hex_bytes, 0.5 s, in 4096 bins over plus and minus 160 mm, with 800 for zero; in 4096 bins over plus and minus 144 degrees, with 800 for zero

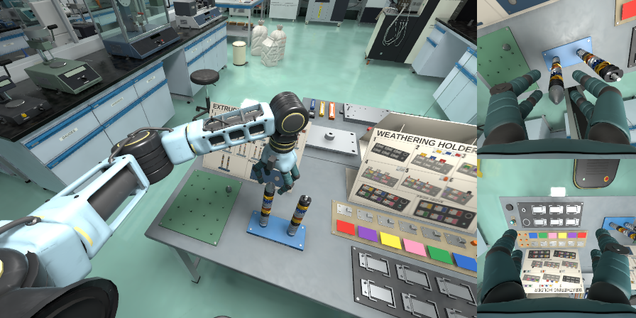R 501 255 72, 0 100 0, -95 0 32, 112, tips 19 -66 131, 19 66 131, -19 66 131, -19 -66 131. L 100 441 341, 0 100 -1, 80 0 -59, 45, tips 19 31 131, 19 -31 131, -19 -31 132, -19 31 131. Base. Head 19 46. Camera 687, 0 72 70, 100 0 0

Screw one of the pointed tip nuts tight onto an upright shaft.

8008008008008008000008008008008008008008008008008008008007F77AA8088008056D2986800800800800800800800800800800800800800800800800800
